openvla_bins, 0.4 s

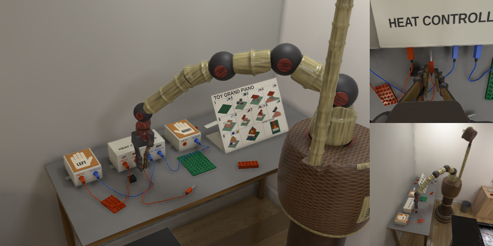R -194 193 1890, -6 86 51, 86 -21 47, 15. Base. Camera 1207, 0 -85 -52

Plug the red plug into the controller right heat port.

125 125 133 126 127 129 0 128 128 128
